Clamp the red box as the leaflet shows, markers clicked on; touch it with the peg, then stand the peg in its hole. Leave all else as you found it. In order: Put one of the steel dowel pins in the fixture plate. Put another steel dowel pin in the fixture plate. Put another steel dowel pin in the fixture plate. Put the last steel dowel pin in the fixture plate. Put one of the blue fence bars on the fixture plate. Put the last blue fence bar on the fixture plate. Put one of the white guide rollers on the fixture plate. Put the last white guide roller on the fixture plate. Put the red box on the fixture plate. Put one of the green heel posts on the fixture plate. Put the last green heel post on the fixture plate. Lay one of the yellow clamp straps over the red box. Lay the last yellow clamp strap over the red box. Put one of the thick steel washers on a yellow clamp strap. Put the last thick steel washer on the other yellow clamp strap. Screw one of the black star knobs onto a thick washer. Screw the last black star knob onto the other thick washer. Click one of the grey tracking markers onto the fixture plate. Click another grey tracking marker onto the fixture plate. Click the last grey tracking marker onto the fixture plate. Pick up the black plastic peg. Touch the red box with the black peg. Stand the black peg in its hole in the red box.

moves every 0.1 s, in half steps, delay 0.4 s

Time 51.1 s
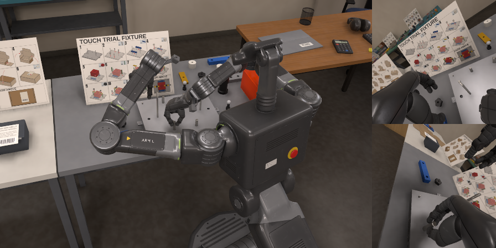C542 R498752538496600501403496523008t515533624i524554626m506557625r490543556l478542551e582699588 L468718541500600500552500415053t514487625i524419626m506420625r490460566l479461560e446705459

R539424594499524498500t500493500r500500504l500500503
R546452609499524498500r500500502l500500502e570484520
R549474616500522500500r500500502l500500502e578498523
R553490621500520500500e575510522
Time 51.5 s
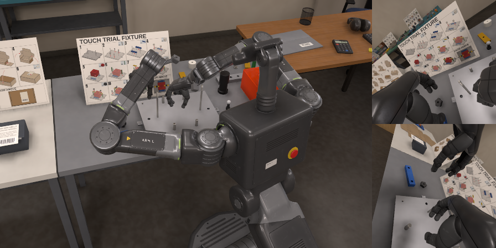C542 R503731549496600501406496534044t515516625i524575626m506575625r490541562l478540556e591688590 L469718541500600500552500415053t514487625i524419626m506420625r490460566l479461560e446704459

R553496621500520500500e569516518
R551500622499522498500e566518515
R551496622500522500500r500499501e566514510
R553500621500522500500
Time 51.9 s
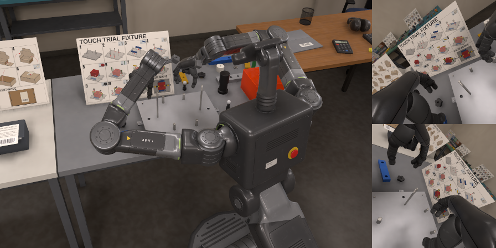C542 R512723571497600501413497549054t514512625i524581626m507581625r490541565l478539559e607687595 L469718541500600500552500415053t514487625i524419626m506420625r490460566l479461560e446704459

R553498621502522499500
R551498622501522497500
R552498623500522500500
R551498622500520500500e527510501
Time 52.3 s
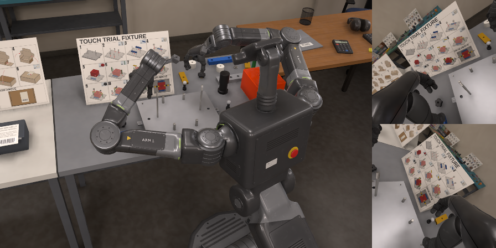C542 R522723595498600501421498561054t514512625i524581626m507581625r490540566l478539559e620691597 L469718541500600500552500415053t514487625i524419626m506420625r490460566l479461560e446704459

R552498619500520500500e520504500
R552498619502522499500e511500500
R551498620502522499500
R551502620502522499500
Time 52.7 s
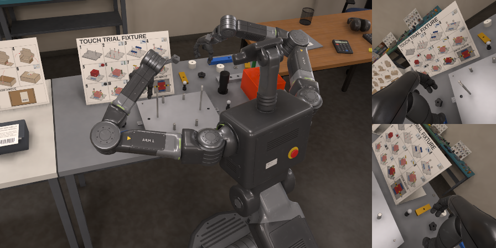C542 R532723620498600500431499572054t514512625i524581626m507581625r490540566l478539559e628694598 L469718541500600500552500415053t514487625i524419626m506420625r490460566l479461560e446704459

R551508620500522500500
R549524616500522500500
R546544609500524500500
R539572594502524499500
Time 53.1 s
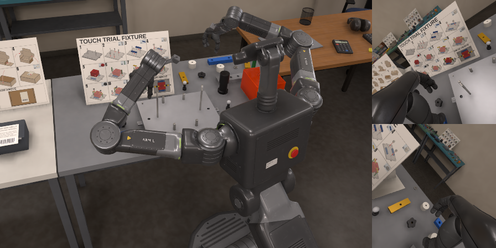C542 R541723641499600500441499580054t514512625i524581626m507581625r490540566l478539559e629694598 L469718541500600500552500415053t514487625i524419626m506420625r490460566l479461560e446704459

R534590581502524499500e474536505
R529604570502522499500e473540503
R525604561503520501500
R517594543501516502500
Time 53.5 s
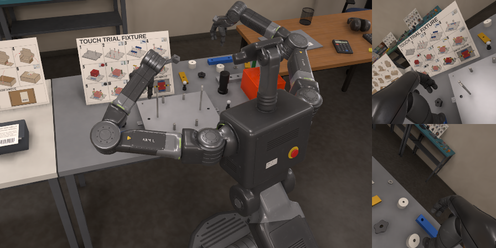C542 R552730667500600499456500590054t514512625i524581626m507581625r490540566l478539559e624699599 L469718541500600500552500415053t514487625i524419626m506420625r490460566l479461560e446704459

R510576524501510502500
R501542508
R500516500
R499498498502500499500
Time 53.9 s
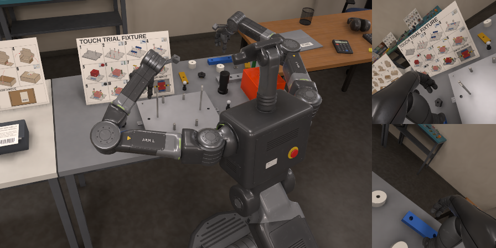C542 R558750681500600499469500595054t514512625i524581626m507581625r490540566l478539559e619708600 L469718541500600500552500415053t514487625i524419626m506420625r490460566l479461560e446704459

hold
hold
hold
R501498497
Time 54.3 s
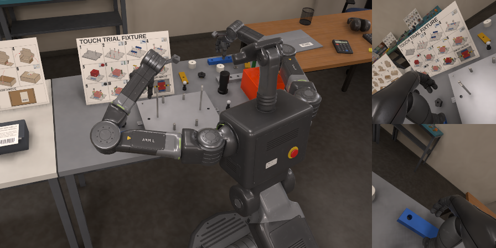C542 R559758683499600500472500596054t514512625i524581626m507581625r490540566l478539559e618711600 L469718541500600500552500415053t514487625i524419626m506420625r490460566l479461560e446704459

R498498496
hold
R500498496
hold
hold
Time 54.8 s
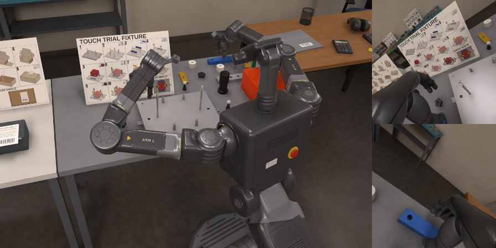C542 R559758683500600500472500596054t514512625i524581626m507581625r490540566l478539559e617711600 L469718541500600500552500415053t514487625i524419626m506420625r490460566l479461560e446704459

hold
R501510497t501505500i500495500m500495500
R500522496
R500532496i500494500m500495500
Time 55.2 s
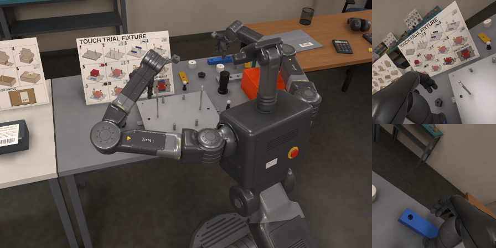C542 R558758683500600500472500596054t514512625i524581626m507581625r490540566l478539559e618711600 L469718541500600500552500415053t514487625i524419626m506420625r490460566l479461560e446704459

R501530497t500504500i500494500m500495500
R501524497t500505500i500494500m500495500
R501516497i500493500m500495500
Rt500505500i500493500m500495500
Rt500505500i500493500m500495500
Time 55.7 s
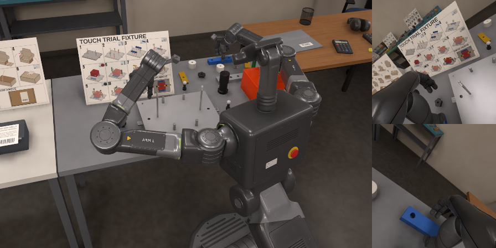C542 R558763683500600500472500596044t515517625i524575626m507575625r490540566l478539559e618714600 L469718541500600500552500415053t514487625i524419626m506420625r490460566l479461560e446704459

R501496497500502500500t500506500i500493500m500495500
Rt500500499i499498499m500495500
R501498497t500506499i499495499m500499500
Rt501513497i499493498m500497498r500501498l501500499
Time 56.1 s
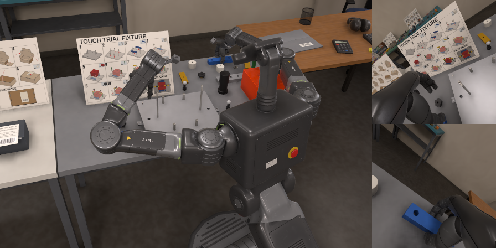C542 R558766683500600500472500596031t515522625i524567626m506569625r490540566l478539559e618715600 L469718541500600500552500415053t514487625i524419626m506420625r490460566l479461560e446704459

Rt502520495i499491497m499495497r500500497l501500497
Rt502521495i498489497m499493497r500500497
Rr500500497l501500497
Rm500492497r500500497
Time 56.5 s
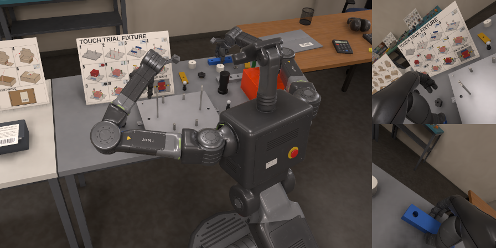C542 R558766683500600500473500596029t515522625i524565626m507566626r490540566l478539559e618715600 L469718541500600500552500415053t514487625i524419626m506420625r490460566l479461560e446704459

Rr500500497l500500498
L487498495500496500500
Rt502519495r500500497l500500498 L461498486500488500500
L427498478500478500500
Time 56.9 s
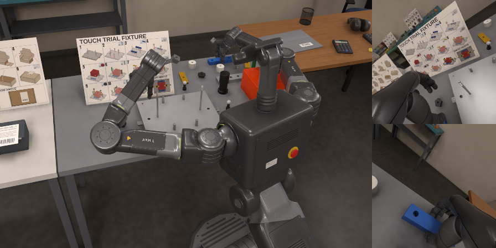C542 R558766683500600500473500596027t515524624i524565626m506566625r490540562l479539556e618715600 L469718541500600500552500415053t514487625i524419626m506420625r490460566l479461560e446704459

Rr500501497l500501498 L398496473500470500500
L393496471500470500500
L408498475500474500500
Rr500501499l500501499 L440498483501482502500
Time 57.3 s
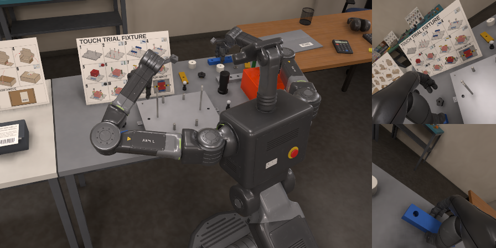C542 R558766683500600500473500596027t515524624i524565626m506566625r490540559l479540554e618715600 L464718540500600500557500418053t514487625i524419626m506420625r490460566l479461560e446705455

L473498492501490502500
hold
Rr499502499
hold
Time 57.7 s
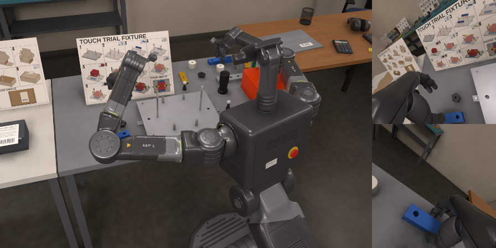C542 R558766683500600500473500596027t515524624i524565626m506566625r490541557l478541552e618715600 L444718535501600500571499430053t514487625i524419626m506420625r490460566l479461560e446707449

hold
hold
L504496498
hold
hold
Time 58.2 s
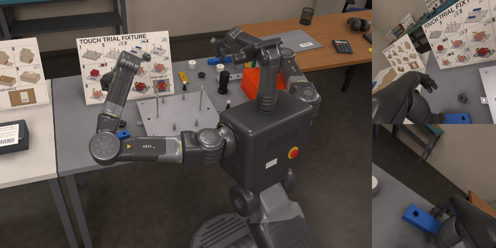C542 R558766683500600500473500596027t515524624i524565626m506566625r490543556l478541551e618715600 L442718535500600500573500432053t514487625i524419626m506420625r490460566l479461560e446707449

hold
R502466499
R502432499
R502394499e493448499
R502374495e488438497
R499360492500498500500e482434493
R494362481e483436490
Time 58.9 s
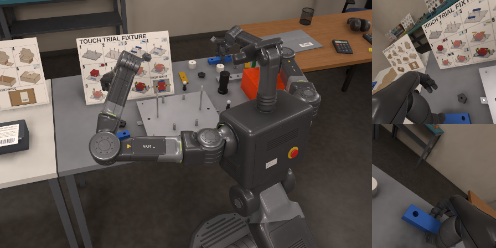C542 R558761683500600500473500596027t515524624i524565626m506566625r490543556l478541551e618712600 L442718535500600500573500432053t514487625i524419626m506420625r490460566l479461560e446707449

R485382452
R474406417 L502496499
R469442389
R462470375
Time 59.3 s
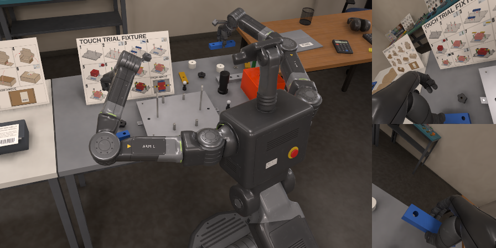C542 R558735681500600500472500596027t515524624i524565626m506566625r490543556l478541551e616699599 L442718534500600500573500432053t514487625i524419626m506420625r490460566l479461560e446707449

R459492367e533490496
R457498368e520488496
R458500365e505484496 Le500498500
R458500365e492488497
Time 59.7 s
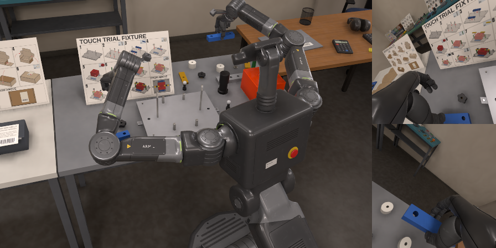C542 R551722662500600501472499596027t515524624i524565626m506566625r490543556l478541551e624693598 L442718534500600500573500432053t514487625i524419626m506420625r490460566l479461560e446707449

R455498363e479484496
R455502363e468486497
R456500366497498499500e456480495
R456500364e448480492
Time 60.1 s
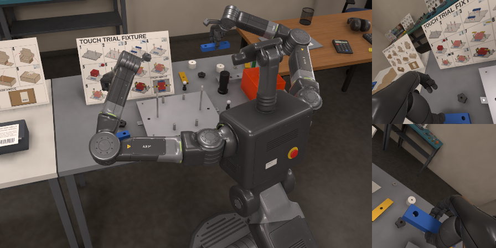C542 R542721636500600501472499596027t515524624i524565626m506566625r490543556l478541551e626690597 L442718535500600500573500432053t514487625i524419626m506420625r490460566l479461560e446706449

R456498366e438476488
R457500364e429474483
R459498367e420476478
R458498365e422458467
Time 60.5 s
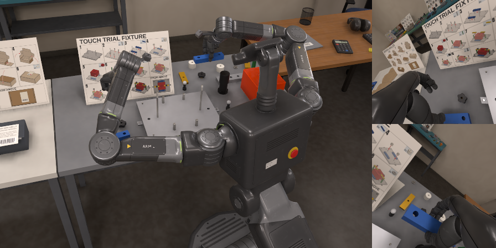C542 R533722609500600500471500596027t515524624i524565626m506566625r490543556l478541551e618686596 L442718535500600500573500432053t514487625i524419626m506420625r490460566l479461560e446706449

R457496368e422440451
R459498367e420432437
R460498369e416448434
R461502371e421448425
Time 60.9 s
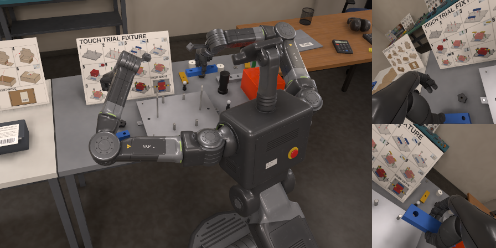C542 R524722583500600500471500596027t515524624i524565626m506566625r490543556l478541551e603680591 L442718534500600500573500432053t514487625i524419626m506420625r490460566l479461560e446706449

R463526381498498501500e420468428
R467556396e421496441
R482594434e430540476
R494614472e441578506
